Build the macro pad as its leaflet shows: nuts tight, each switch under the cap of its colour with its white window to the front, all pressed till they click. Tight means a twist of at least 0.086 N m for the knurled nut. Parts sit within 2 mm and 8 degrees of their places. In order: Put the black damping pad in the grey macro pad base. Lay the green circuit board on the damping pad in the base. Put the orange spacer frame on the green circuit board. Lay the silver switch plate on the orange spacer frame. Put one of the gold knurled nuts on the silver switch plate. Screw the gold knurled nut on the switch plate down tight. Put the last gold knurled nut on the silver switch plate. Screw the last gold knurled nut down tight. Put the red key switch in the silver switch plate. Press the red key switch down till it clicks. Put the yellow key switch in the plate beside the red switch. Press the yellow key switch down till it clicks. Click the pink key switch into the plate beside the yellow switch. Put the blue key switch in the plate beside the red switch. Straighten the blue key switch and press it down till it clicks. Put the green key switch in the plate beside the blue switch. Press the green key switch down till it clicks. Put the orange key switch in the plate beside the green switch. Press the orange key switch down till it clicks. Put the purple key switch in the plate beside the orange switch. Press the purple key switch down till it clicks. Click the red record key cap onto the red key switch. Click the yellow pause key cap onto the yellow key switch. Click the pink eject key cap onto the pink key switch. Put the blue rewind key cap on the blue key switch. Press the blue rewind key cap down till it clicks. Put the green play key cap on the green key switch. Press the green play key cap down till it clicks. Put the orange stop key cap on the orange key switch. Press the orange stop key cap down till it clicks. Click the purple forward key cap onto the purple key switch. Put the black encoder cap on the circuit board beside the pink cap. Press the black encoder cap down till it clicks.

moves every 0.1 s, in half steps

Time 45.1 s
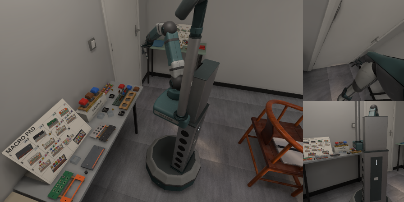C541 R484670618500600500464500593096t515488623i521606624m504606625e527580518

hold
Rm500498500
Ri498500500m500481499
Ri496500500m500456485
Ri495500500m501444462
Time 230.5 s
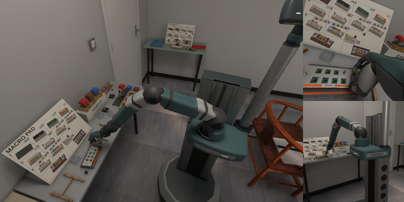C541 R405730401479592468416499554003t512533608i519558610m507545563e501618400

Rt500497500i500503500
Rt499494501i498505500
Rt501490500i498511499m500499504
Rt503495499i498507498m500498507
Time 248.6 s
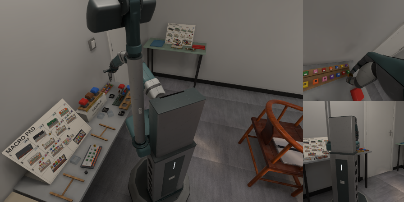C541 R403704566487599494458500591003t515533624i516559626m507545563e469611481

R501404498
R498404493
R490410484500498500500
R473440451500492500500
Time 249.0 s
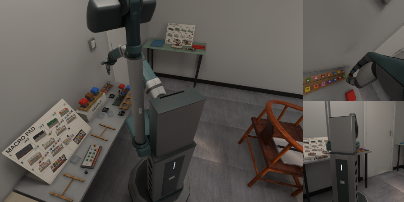C541 R402687564487599494458500591003t515533624i516559626m507545563e472601476

R456472419500486500500
R444494401500484500500
R441498399498482499500
R443500397498482499500
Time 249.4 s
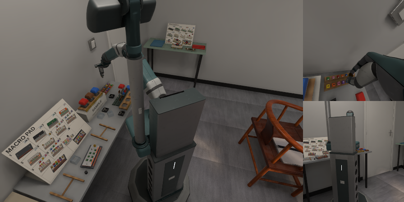C541 R391683544488599493447500585003t515533624i516559626m507545563e470594467

R443500397500482500500
R444500396500482500500
R446500393498482499500
R452498392498482499500
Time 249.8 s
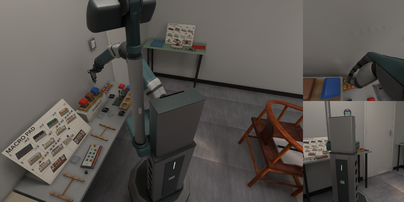C541 R380683522489599491436500577003t515533624i516559626m507545563e467590459

R456500390500482500500
R459500387500480500500
R463500385500480500500
R470498383498480499500
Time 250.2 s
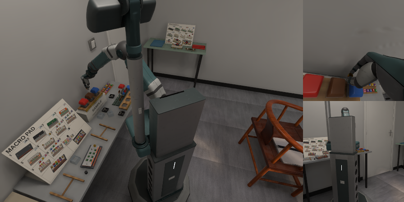C541 R373683503491599490427500568003t515533624i516559626m507545563e466586450

R474500384498482499500
R478500383500480500500
R481500382500480500500
R487498382500480500500
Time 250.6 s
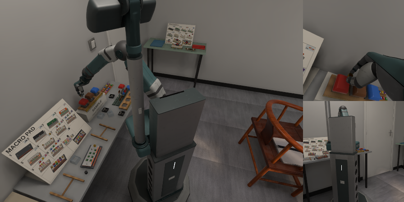C541 R369683476492599489417500556003t515533624i516559626m507545563e466582441

R491500380498480499500
R495500381498480499500
R499498379499480502500
R506498380499480502500
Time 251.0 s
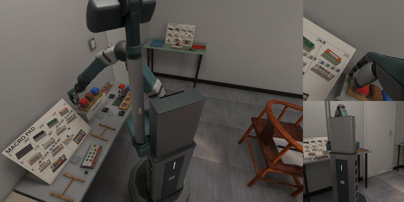C541 R369683453494599487410500543003t515533624i516559626m507545563e468579433

R512500380498478499500
R518500382498478499500
R521500382498478499500
R526500381500478500500
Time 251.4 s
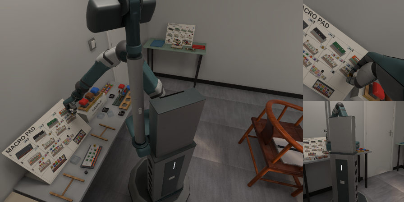C541 R373683429497599487404500529003t515533624i516559626m507545563e471576425

R529500384500478500500
R535500386498478499500
R541498388498478499500
R548498389500476500500
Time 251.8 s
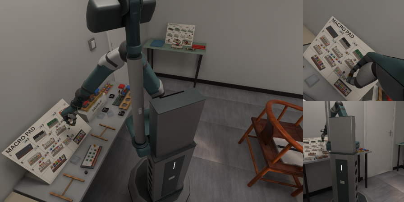C541 R380683407499599486401500513003t515533624i516559626m507545563e476574418

R551500392500476500500
R556500393498476499500
R562500395498476499500
R563500396498476499500
